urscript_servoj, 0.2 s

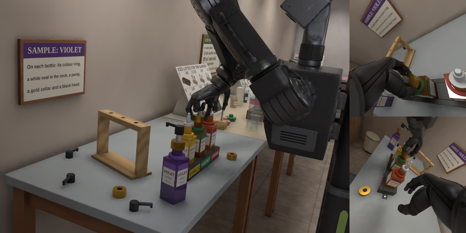R joints 110 82 -101 136 106 -58 -13, 364 -198 971, 0 0 -100, 41 91 0, 37, tips 13 15 104, 20 64 105, 5 64 105, -9 34 56, -18 33 50. L joints 138 3 -116 126 98 -77 143, 364 3 971, -1 0 -100, -86 -52 1, 30, tips 14 -18 104, 20 -60 105, 5 -60 105, -8 -34 52, -17 -33 47. Torso joints 645. Base. Camera -52 1079 1249, 41 -88 -24, -89 -44 9
servoj([1.9158, 1.4238, -1.7593, 2.3752, 1.8525, -1.0055, -0.2348]) # right
rq_move(139) # right
set_thumb([0.013, 0.015, 0.104]) # right
set_index([0.020, 0.064, 0.105]) # right
set_middle([0.005, 0.064, 0.105]) # right
set_ring([-0.009, 0.034, 0.056]) # right
set_little([-0.018, 0.033, 0.050]) # right
servoj([2.4115, 0.0488, -2.0208, 2.2062, 1.7062, -1.3375, 2.4904]) # left
rq_move(160) # left
set_thumb([0.014, -0.018, 0.104]) # left
set_index([0.020, -0.060, 0.105]) # left
set_middle([0.005, -0.060, 0.105]) # left
set_ring([-0.008, -0.034, 0.052]) # left
set_little([-0.017, -0.033, 0.047]) # left
set_torso([0.645])
set_base([0.000, 0.000, 0.0000])

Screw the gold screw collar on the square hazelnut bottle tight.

servoj([1.9155, 1.4235, -1.7594, 2.3743, 1.8525, -1.0062, -0.2352]) # right
servoj([2.3871, 0.2632, -2.0404, 2.3946, 1.3339, -1.1157, 2.0816]) # left
rq_move(208) # left
set_thumb([0.013, -0.035, 0.099]) # left
set_index([0.019, -0.051, 0.103]) # left
set_middle([0.005, -0.052, 0.103]) # left
set_ring([-0.008, -0.034, 0.051]) # left
set_little([-0.017, -0.033, 0.045]) # left
set_base([0.000, 0.000, -0.0002])
